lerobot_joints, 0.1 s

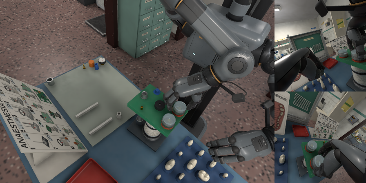R joints 129 36 -95 111 105 -97 145, 474 31 242, 0 0 -100, 60 -80 0, 46, tips 18 15 124, 26 77 125, 6 78 125, -13 41 59. L joints 11 43 7 135 66 -68 22, 530 178 235, 23 -53 -82, -84 32 -44, 0, tips 15 -38 123, 24 -49 124, 6 -50 124, -13 -51 121. Torso joints 610. Base. Camera 849 101 723, -53 -35 -77, -63 78 7
{"right_j1.pos": 128.6, "right_j2.pos": 36.1, "right_j3.pos": -95.5, "right_j4.pos": 111.3, "right_j5.pos": 105.2, "right_j6.pos": -97.4, "right_j7.pos": 144.6, "right_grip.pos": 48, "right_thumb_x.pos": 17.6, "right_thumb_y.pos": 14.9, "right_thumb_z.pos": 123.5, "right_index_x.pos": 26.3, "right_index_y.pos": 77.4, "right_index_z.pos": 124.6, "right_middle_x.pos": 5.6, "right_middle_y.pos": 77.5, "right_middle_z.pos": 124.6, "right_ring_x.pos": -13.4, "right_ring_y.pos": 41.4, "right_ring_z.pos": 58.5, "left_j1.pos": 11.5, "left_j2.pos": 42.6, "left_j3.pos": 7.3, "left_j4.pos": 135.4, "left_j5.pos": 66.0, "left_j6.pos": -67.9, "left_j7.pos": 22.4, "left_grip.pos": 0, "left_thumb_x.pos": 15.4, "left_thumb_y.pos": -38.2, "left_thumb_z.pos": 122.7, "left_index_x.pos": 23.6, "left_index_y.pos": -48.8, "left_index_z.pos": 124.3, "left_middle_x.pos": 5.6, "left_middle_y.pos": -50.1, "left_middle_z.pos": 124.0, "left_ring_x.pos": -13.0, "left_ring_y.pos": -51.5, "left_ring_z.pos": 121.0, "t1.pos": 609.9, "forward.pos": 0.0, "left.pos": 0.0, "turn_left.pos": 0.0}

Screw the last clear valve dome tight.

{"right_j1.pos": 126.2, "right_j2.pos": 44.7, "right_j3.pos": -94.5, "right_j4.pos": 121.9, "right_j5.pos": 92.7, "right_j6.pos": -88.2, "right_j7.pos": 127.8, "right_grip.pos": 57, "right_thumb_x.pos": 16.6, "right_thumb_y.pos": 10.7, "right_thumb_z.pos": 123.1, "right_index_x.pos": 26.9, "right_index_y.pos": 80.3, "right_index_z.pos": 124.6, "right_middle_x.pos": 5.6, "right_middle_y.pos": 81.1, "right_middle_z.pos": 124.1, "right_ring_x.pos": -13.4, "right_ring_y.pos": 40.3, "right_ring_z.pos": 64.2, "left_j1.pos": 11.6, "left_j2.pos": 42.6, "left_j3.pos": 7.2, "left_j4.pos": 135.5, "left_j5.pos": 65.8, "left_j6.pos": -67.9, "left_j7.pos": 22.6, "left_grip.pos": 0, "left_thumb_x.pos": 15.8, "left_thumb_y.pos": -41.2, "left_thumb_z.pos": 122.4, "left_index_x.pos": 23.6, "left_index_y.pos": -51.7, "left_index_z.pos": 124.3, "left_middle_x.pos": 5.6, "left_middle_y.pos": -49.9, "left_middle_z.pos": 123.3, "left_ring_x.pos": -13.5, "left_ring_y.pos": -52.1, "left_ring_z.pos": 121.1, "t1.pos": 609.9, "forward.pos": 0.0, "left.pos": 0.0, "turn_left.pos": 0.0}
